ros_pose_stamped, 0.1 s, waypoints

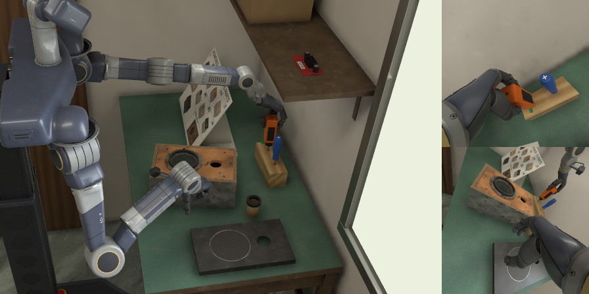R 409 -102 183, 0 0 -100, 51 86 0, 60, tips 15 9 124, 24 84 126, 6 85 126, -10 41 66, -21 40 59. L 776 248 190, 1 -3 -100, -100 0 -1, 35, tips 7 -20 123, 25 -69 125, 7 -73 125, -10 -43 56, -22 -41 51. Base. Camera 156 -1340 1415, 20 76 -62, 97 -22 6
right_pose: {position: {x: 0.4093, y: -0.1023, z: 0.1826}, orientation: {x: -0.262, y: -0.965, z: 0.001, w: 0.001}}
right_gripper: {position: 0.0603}
right_thumb: {thumb_x: 0.0152, thumb_y: 0.0092, thumb_z: 0.1245}
right_index: {index_x: 0.0239, index_y: 0.0844, index_z: 0.1255}
right_middle: {middle_x: 0.0063, middle_y: 0.0846, middle_z: 0.1255}
right_ring: {ring_x: -0.0101, ring_y: 0.0405, ring_z: 0.0659}
right_little: {little_x: -0.0213, little_y: 0.0396, little_z: 0.0591}
left_pose: {position: {x: 0.7762, y: 0.2482, z: 0.1896}, orientation: {x: 0.708, y: -0.706, z: 0.016, w: 0.006}}
left_gripper: {position: 0.0353}
left_thumb: {thumb_x: 0.0065, thumb_y: -0.0205, thumb_z: 0.1234}
left_index: {index_x: 0.0248, index_y: -0.0689, index_z: 0.1252}
left_middle: {middle_x: 0.0072, middle_y: -0.0726, middle_z: 0.1254}
left_ring: {ring_x: -0.0101, ring_y: -0.0434, ring_z: 0.0555}
left_little: {little_x: -0.0218, little_y: -0.0415, little_z: 0.0508}
base: {forward: 0.0000, left: 0.0000, turn_left: 0.000}

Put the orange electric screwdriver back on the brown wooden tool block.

right_pose: {position: {x: 0.4094, y: -0.1016, z: 0.1829}, orientation: {x: -0.263, y: -0.965, z: 0.000, w: 0.003}}
right_gripper: {position: 0.0609}
right_thumb: {thumb_x: 0.0152, thumb_y: 0.0098, thumb_z: 0.1244}
right_index: {index_x: 0.0238, index_y: 0.0840, index_z: 0.1255}
right_middle: {middle_x: 0.0063, middle_y: 0.0848, middle_z: 0.1255}
right_ring: {ring_x: -0.0101, ring_y: 0.0406, ring_z: 0.0661}
right_little: {little_x: -0.0210, little_y: 0.0396, little_z: 0.0591}
left_pose: {position: {x: 0.7765, y: 0.2479, z: 0.1907}, orientation: {x: 0.708, y: -0.706, z: 0.014, w: 0.006}}
left_gripper: {position: 0.0413}
left_thumb: {thumb_x: 0.0066, thumb_y: -0.0170, thumb_z: 0.1236}
left_index: {index_x: 0.0249, index_y: -0.0729, index_z: 0.1253}
left_middle: {middle_x: 0.0073, middle_y: -0.0766, middle_z: 0.1255}
left_ring: {ring_x: -0.0101, ring_y: -0.0429, ring_z: 0.0556}
left_little: {little_x: -0.0211, little_y: -0.0404, little_z: 0.0517}
base: {forward: 0.0008, left: 0.0006, turn_left: 0.001}
